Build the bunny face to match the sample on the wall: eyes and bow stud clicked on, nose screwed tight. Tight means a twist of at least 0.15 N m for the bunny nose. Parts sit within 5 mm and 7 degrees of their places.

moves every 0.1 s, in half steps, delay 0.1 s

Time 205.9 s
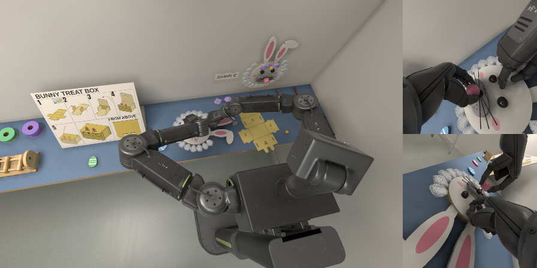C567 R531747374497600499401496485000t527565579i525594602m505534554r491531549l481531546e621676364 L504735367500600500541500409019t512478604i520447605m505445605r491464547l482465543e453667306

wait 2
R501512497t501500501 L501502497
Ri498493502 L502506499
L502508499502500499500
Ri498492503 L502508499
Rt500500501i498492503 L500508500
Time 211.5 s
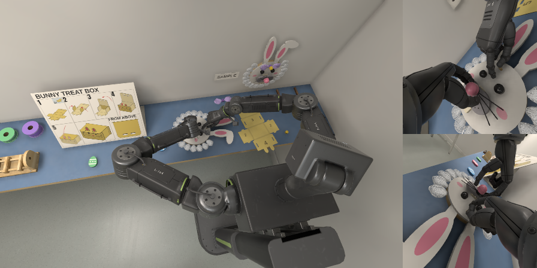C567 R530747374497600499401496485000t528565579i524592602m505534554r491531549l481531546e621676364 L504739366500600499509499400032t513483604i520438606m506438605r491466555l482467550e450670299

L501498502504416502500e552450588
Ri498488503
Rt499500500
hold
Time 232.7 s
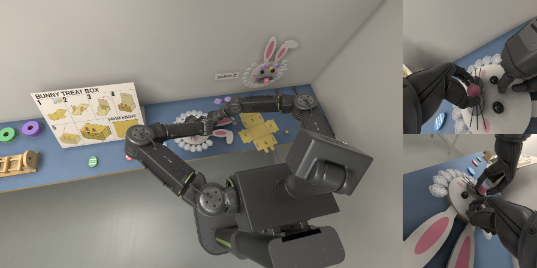C567 R530747374497600499401496485000t528566579i524592602m505534554r491531549l481531546e621677364 L504738367500600501561500421032t513483604i520438605m506439605r491467555l482467550e458664314

L502502499t499495500i500505500m500505500e504490507
hold
Lt500496500i500505500m500505500
Lt500501500i500505500m500501500
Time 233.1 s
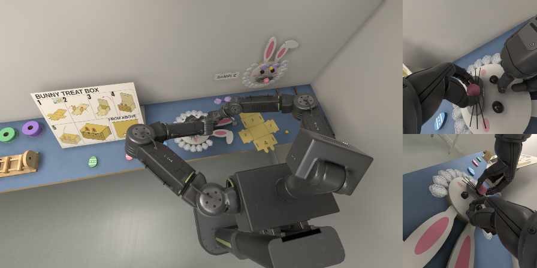C567 R530747374497600499401496485000t528566579i524592602m505534554r491531549l481531546e621677364 L504738367500600500561500421025t512480604i520442605m506442605r491467555l482467550e458663314

Ri498485505 L499500498500506500500i500505500
L499500498500546500500t501495499i500502499m500503499
L501500497499590498500t501487497i499505498m499506498r500499498l500500498e460480443
L501500497497626499500t502481495i499507497m499509497r500500497l501500498e444484417
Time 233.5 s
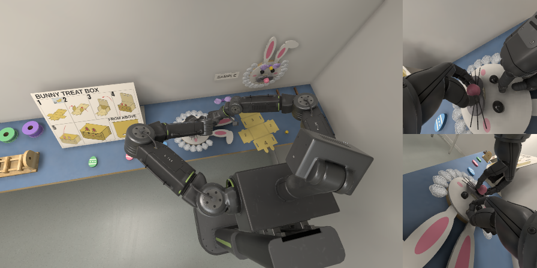C567 R530747374496600499401496485000t528566579i524593602m505534554r491531549l481531546e621677364 L504738367500600500552500415023t513479604i520444605m506443605r491467555l482467550e456662311

Ri498484504 L501498497499644498500t501481494i499509497e448494412
Ri498484504 L501500497499646498500m500509497r500500498l501499498e458494425
L501500497501642497500t501483495i498511497r500500498
Ri499484503 L502498499502626496500m500510496r500500498l500500498e502450496
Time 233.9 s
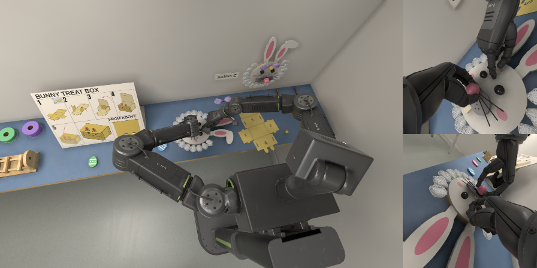C567 R530747374496600499401496485000t528566579i524592603m505534554r491531549l481531546e621677364 L504738366499600497481496402020t512476604i520444605m505444605r491466553l482467547e450659300

L499496503504608495500r500500498l500500498e509458511
Ri498485503 L499496506505592497500e505498508
Ri498486503 L500498504505588497500i499510497r500500498l500499498e494550499
L499498503502602496500
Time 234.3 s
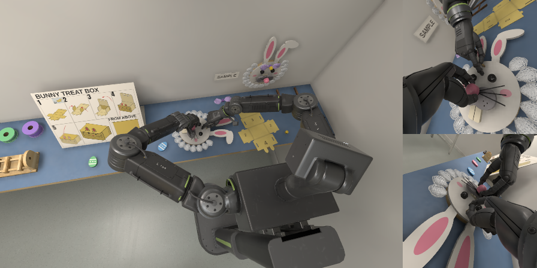C567 R530747374496600499401496485000t528566579i525592602m505534554r491531549l481531546e621677364 L504738366498600498434497425020t512477604i520444605m505444605r491467551l482467545e450655300

L500498500500624496500r500499498
L502498499499642494500
L504496500499648494500t499486496i499509498m500507498l500499499
L504496500499614494500t500495499i499504499m500503499l500500499e546528566
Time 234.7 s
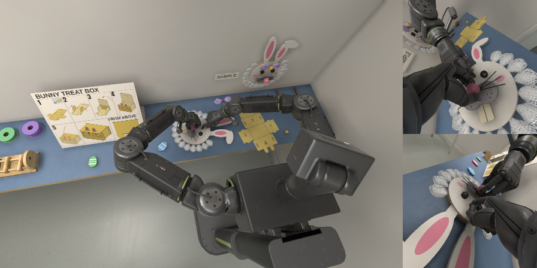C567 R530747374496600499401496485000t528566579i524592602m505534554r491531549l481531546e621676364 L504738367497600499401497485020t514477604i520444605m505444605r492466548l482466544e453667306

L504496500499570494500t500501500i500499500m500499500r500501501l500500501
Lt500501500l500501501
Lt500501500i500498500m500498500
L502498499500504500500t500501500i500497500m500497500
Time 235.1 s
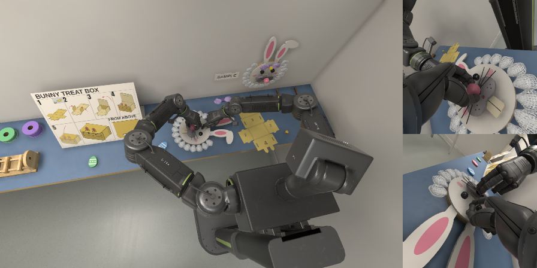C567 R530747374496600499401496485000t528566579i524592602m505534554r491531549l481531546e621677364 L504738367500600499403500525024t514479605i520443605m505443605r492467549l482466544e457669311

Lt500503500i500496500m500496500
Ri498486504 Lt500503499i500498500m500497500
L502500499500494500500
L502500499501458502500t499501500r500500502l501500501
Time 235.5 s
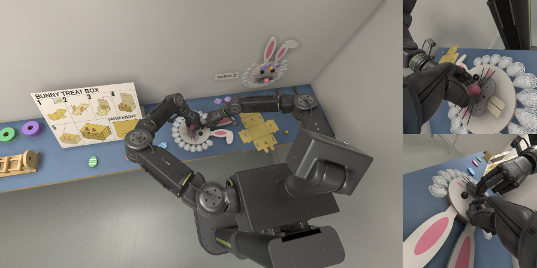C567 R530747374496600499401496485000t528566579i524592602m505534554r491531549l481531546e621677364 L504738367500600499403500526030t514482604i520439605m505439605r492467549l481466544e457669312

L500500500501414502500i500499500r500500503l501501502e464482449
L499500498501376502500m501499500l501501504
L499498498501358502500
L501498497502362499500r500500502l500500503
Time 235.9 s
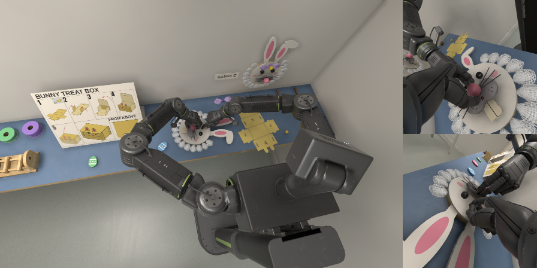C567 R530747374496600499401496485000t528566579i524592602m505534554r491531549l481531546e621677364 L504738367497600499402497482032t513483604i520439605m505439605r492467552l482467547e451665303

L505496497502376496500l500500502e481458462
Re487494501 L510496496504388495500r500500502e483494466
Re487492501 L510496496504386495500l500500501e486536466
L507496500505376497500r500500501e490556476
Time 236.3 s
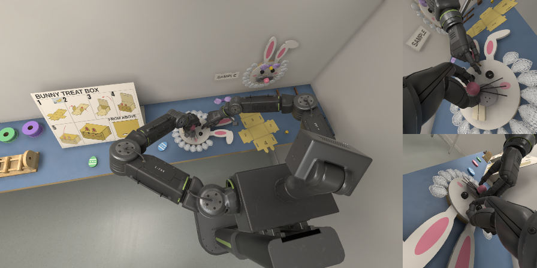C567 R530747374496600499401496485000t528566579i524592602m505534554r491531549l481531546e621676364 L504739366498600497434496425032t513483604i520438605m506438605r492467554l482467549e448662297

L502494503506362499500
L500494507507350500500
L501492509508352502500r500499501e535536563
L501494506507360503500e552508590
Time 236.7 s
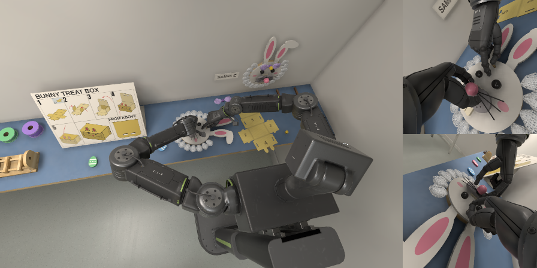C567 R530747374496600499401496485000t528566579i524592602m505534554r491531549l481531546e621676364 L504738366500600497500497400032t513483604i520438605m506438605r492467555l482467550e450671299

L502496503505378504500e567454611
L501498502503416505500e557442592
L498498501503452505500
hold
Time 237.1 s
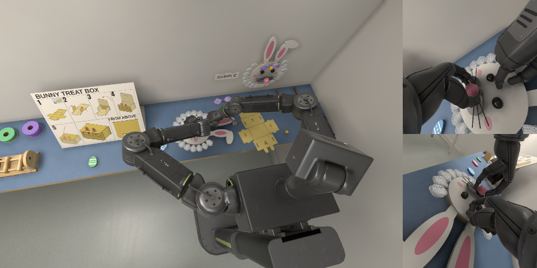C567 R530747374496600499401496485000t528566579i524592602m505534554r491531549l481531546e621676365 L505738367501600500557499418032t513483604i520438605m506438605r492466556l482467550e457665313

L496498498
hold
hold
Ri499486503 Lt500497500i500503500m500503500e503490505
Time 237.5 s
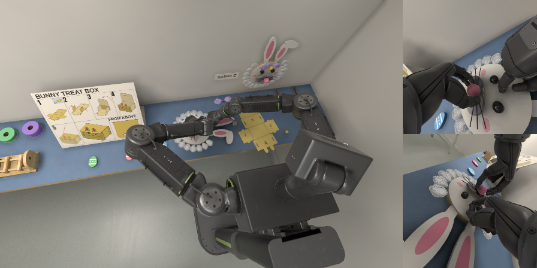C567 R530747374496600499401496485000t528566579i524592602m505534554r491531549l481531546e621676365 L504738367500600500561500421032t513483604i520438605m506438605r492466556l482467550e458664314

L500500500497500499500t500495500i500505500m500505500
hold
Lt499496500i500505500m500505500
Lt499501500i500505500m500505500
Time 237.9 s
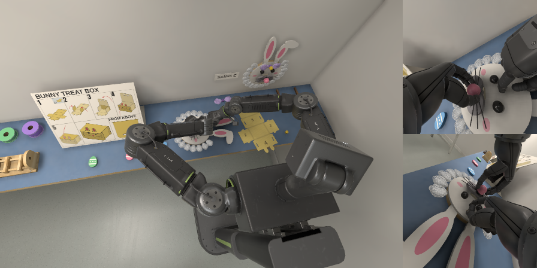C567 R530747374496600499401496485000t528566579i524592602m505534554r491531549l481531546e621676364 L504738367500600499561499421025t513480605i520442605m506442605r492466556l482467550e458663314

L500500500500506500500i500501500m500503500
L502500499500544500500t501492498i499502499m500502499r500500499e479486473
Ri498485504 L502500499500590500500t502483495i499505498m499505497r500500497l500500498
L503500498499628498500t502479494i499509497m499508496l501500498
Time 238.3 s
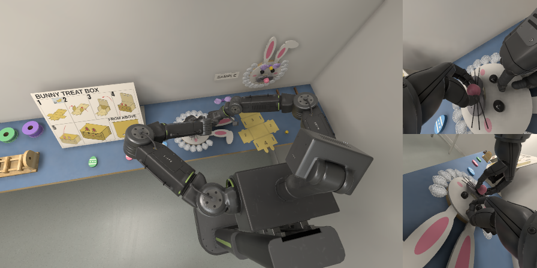C567 R530747374496600499401496485000t528566579i524592602m505534554r491531549l481531546e621676364 L504738367500600499553499415022t513479604i520444605m506444605r492466555l482467550e458662313

L501498497501644497500e447496411
L501498497501646497500t501482495i499510497m500508497r500500498l501499498e457496423
L501498497502640496500r500500498
L502498499502626496500m500509497r500500498l500500498
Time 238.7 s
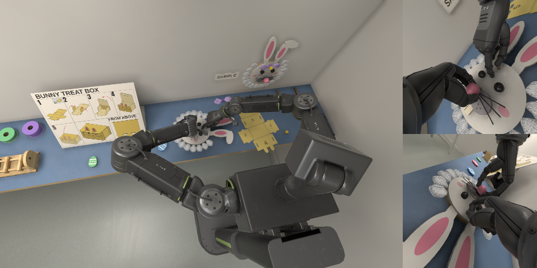C567 R530747374496600499401496485000t528566579i524592602m505534554r491531549l481531546e621676365 L504738366499600497481496402020t512476604i520444605m505444605r492466552l483467547e450660301

Ri498486504 L499498503504606495500t502484495m500510497r500500498l500500498e510460513
L499496506505590497500
L500498504505584497500t504484495r500500498l500500498e494548499
L499498503501598497500
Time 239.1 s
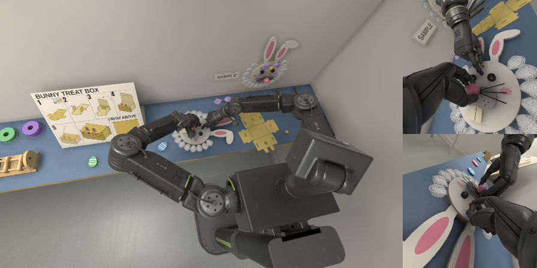C567 R530747374496600499401496485000t528566579i524593602m505534554r491531549l481531546e621676365 L504738366498600498430498428020t512477604i521444605m505444605r492466550l482467545e450655300

L500498500500620496500
L502498499500640496500m500508497r500499498l500499499
L503496501500648493500t500486496i498509498m500507497r500499499
L503496501500618493500t500494499i499504499m500503499
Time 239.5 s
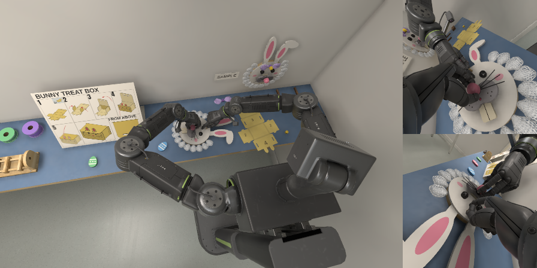C567 R530747374497600499401496485000t528566579i524593602m505534554r491531549l481531546e620675364 L504738367498600499400498493020t514477604i521444605m505445605r492465548l482466543e453666306

L502496499499574494500t500501500i500499500m500499500r500501501l500501501
Lt500501500
Lt500502500i500498500m500498500
L502498499t500502500i500498500m500498500
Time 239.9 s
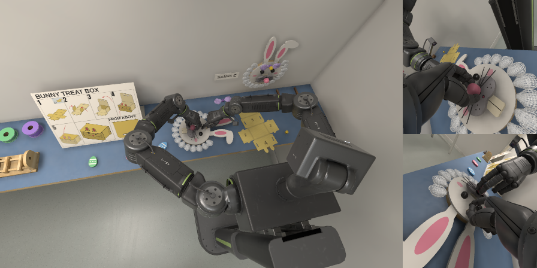C567 R530747374496600499401496485000t528566579i525592602m505534554r491531549l481531546e621675364 L504738367501600499403501525024t514479604i521442605m505443605r492466549l482467544e457669311

Lt500503500i500496500m500496500
Li500498500
L502500499501498502500t500502500r500500501
L502500499501464502500t499502500r500500502l500500501e484490482
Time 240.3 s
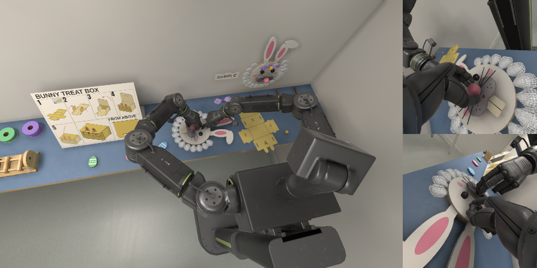C567 R530747374496600499401496485000t528566579i524592602m505534554r491531549l481531546e621675364 L504738367500600499403501525030t514481604i521439605m505439605r492466549l482467544e457669311

Ri497485504 L500500500499418503500r500499504l500499503
L500500500499378503500i499499500r500500504l500500503
L499500498501358502500l500500503e455458431
L501498497502360499500r500500503l501501503
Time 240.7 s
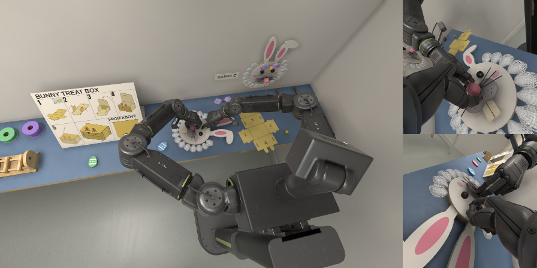C567 R530747374496600499401496485000t528566579i524592602m505534554r491531549l481531546e621676364 L504739367497600498404497474032t513483604i520439605m505439605r492466553l482467547e451665303

L505496497502374496500m501499500e476456458
L510496496504388495500e481496462
Re493504500 L510496496502386496500e485536465
R504514500i498486503 L507498500503378498500
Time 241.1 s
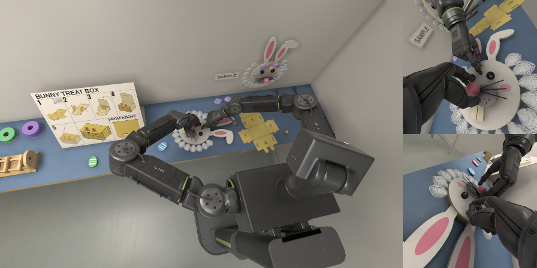C567 R530747374496600499401496485000t528566579i524592602m505534554r491531549l481531546e621676364 L504739366498600497433497425032t513483604i520438605m505438605r492466555l482467550e449661298

L503494505506362501500
L500494507508352502500
L500492507508352502500e535538561
L501494506508360502500e547512584
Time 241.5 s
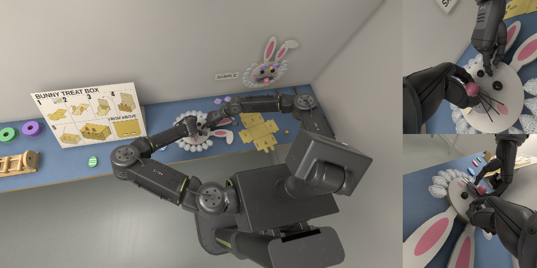C567 R530747374496600499401496485000t528566579i524591602m505534554r491531549l481531546e621676364 L504739366500600496508496400033t513483604i520438605m506438605r492466555l482467550e450671299

L503496505506376501500e565458608
L501496502505412504500e557444592
L498496501501448506500
Ri498487504
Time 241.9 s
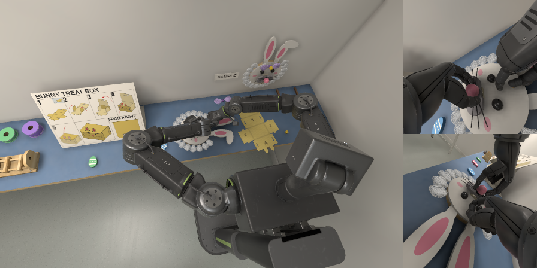C567 R530747374496600499401496485000t528566579i524592602m505534554r491531549l481531546e621676364 L505738367501600500559499419033t513483604i520438605m506438605r492466555l482467550e457665312

hold
hold
hold
L500502500500500500500t500497500i500502500m500503500e502494503
L500502500502500499500t500495500i500505500m500505500e503488505
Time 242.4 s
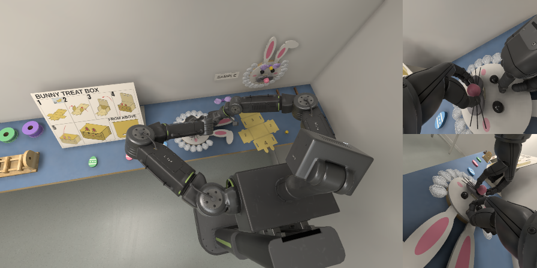C567 R530747374496600499401496485000t528566579i524592602m505534554r491531549l481531546e621676364 L504738367500600499562500421033t513483604i520438605m506438605r492466555l482467550e458664314

Lm500505500
Lt499496500i500505500m500505500
Lt500501500i500505500m500505500
L500500500500508500500i500505500m500503500
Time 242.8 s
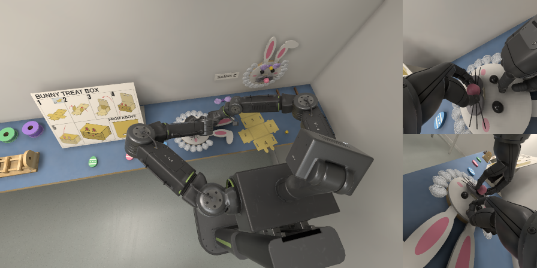C567 R530747374496600499401496485000t528566579i524592602m505534554r491531549l481531546e621676364 L504738367500600500562500421024t513479605i520443605m506443605r492466555l482467550e459663314

Ri499487503 L500500500500546500500t500495499i500501500m500502499
L500500500500590500500t501486497i500503499m499504498r500500498l500499499e460484443
Ri498487503 L501500497500626500500t501479494i499506497m499507496l500500498e443486415
L501500497500644500500t501479494i499508497m499508497r500500497e444492410
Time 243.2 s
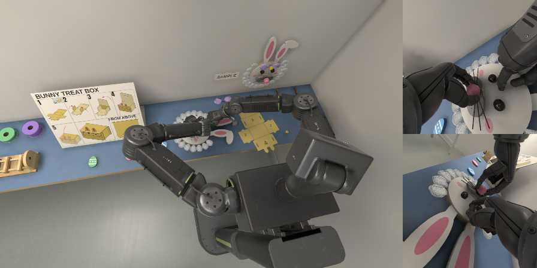C567 R530747374496600499401496485000t528566579i524592602m505534554r491531549l481531546e621676364 L504738367500600499546499411022t513479604i520445606m505445605r492466555l482467549e456662311

Re488496500 L501500497500648500500i499509497m500509497l500500498e457494423
L501500497501644497500i499510497r499500498l501500498
L500498500502626496500r499500498
Ri498488503 L498496504504604495500t502483494i498511497m500511496r500500498l500500498e511450514
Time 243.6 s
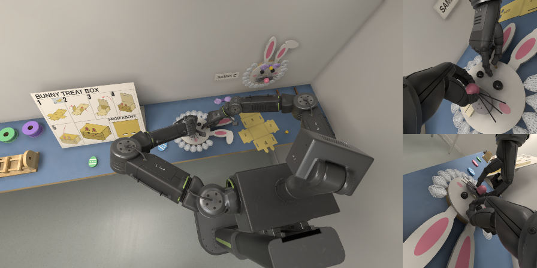C567 R530747374496600499401496485000t528566579i524592602m505534554r491531549l481531546e621676364 L504739366498600497463497407020t511476604i520444605m505443605r492466552l483467547e450657300

L497496507505588497500
L499496506505580497500t504483495r500500498l500500498e497538499
L499498503503594498500
L501498502501616497500
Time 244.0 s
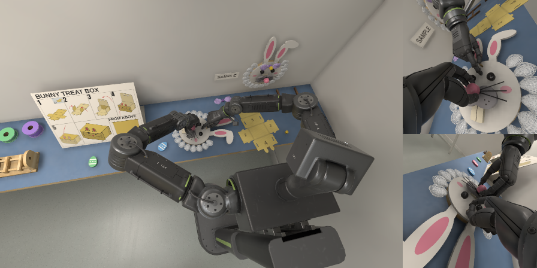C567 R530747374496600499401496485000t528566579i524593602m505534554r491531549l481531546e621676365 L504739366498600499423498436020t514477604i520444605m505445605r492466550l482467545e450658300

L501496502500638496500t500482494m500509497r500499498l500499499
Ri499487504 L503496501499648494500t499484495i499511497m500509497
L502496499499622494500t499493498i499505499m500504499r500500499
L502496499500578496500t500501500i499500500m500500499r500501501l500501501
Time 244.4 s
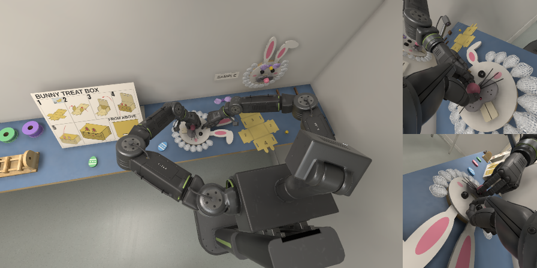C567 R530747374496600499401496485000t528566579i524593602m505534554r491531549l481531546e621676365 L504738367498600500400498491020t515476604i520444605m505445605r492466548l482466544e453666306

Lt500501500i500499500m500499500
Lt500501500i500498500m500498500
Lt500501500i500498500m500498500
Ri498487504 Lt500503500i500496500m500496500
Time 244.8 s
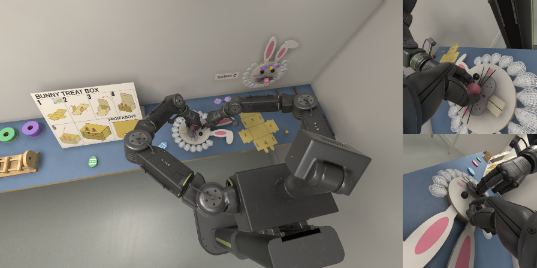C567 R530747374496600499401496485000t528566579i524592602m505534554r491531549l481531546e621676365 L504738367500600501403500524024t515479605i520442606m505443605r492467549l482467544e456669311

Lt500504500i500497500
Lt500503500i500499500
L500500500500468500500t499502500r500500502l500500502e489490486
L500502500500422500500t498501500m500499500r500499504l501500503
